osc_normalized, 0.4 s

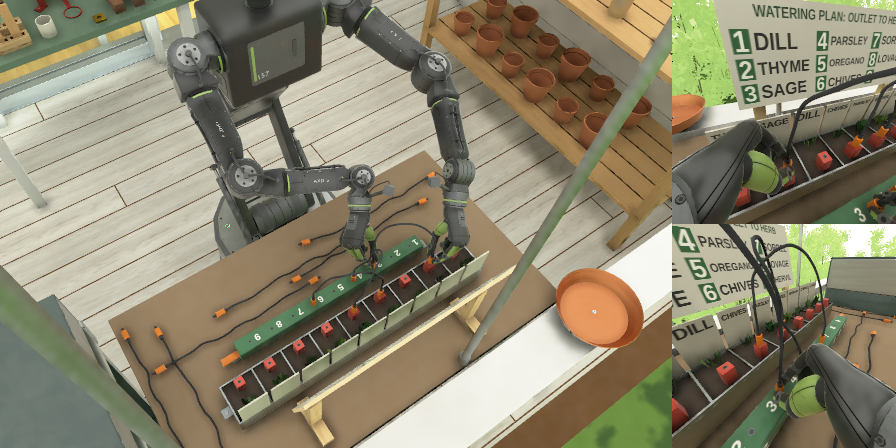R 608 -30 869, 60 15 -79, 35 -93 8, 1, tips 15 36 124, 16 59 126, 7 45 62, -10 43 55, -22 42 51. L 698 92 916, 2 -61 -79, -100 6 -6, 0, tips 15 -38 124, 16 -60 126, 7 -45 63, -11 -43 56, -22 -42 51. Base. Camera 1141 -536 2206, -43 31 -85, 55 83 3

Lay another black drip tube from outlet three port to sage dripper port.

[-0.002, 0.002, -0.015, 0.000, 0.000, 0.000, 1.00, 0.000, 0.054, -0.026, 0.011, -0.058, -0.032, 0.000, 0.000, 0.000, 0.000, 0.000, 0.000, 0.000, 0.000, 0.000, -0.003, -0.001, -0.011, 0.000, 0.000, 0.000, 1.00, 0.007, -0.030, -0.016, 0.011, 0.036, -0.019, 0.000, 0.000, 0.000, 0.000, 0.000, 0.000, 0.000, 0.000, 0.000, 0.000, 0.000, 0.000]
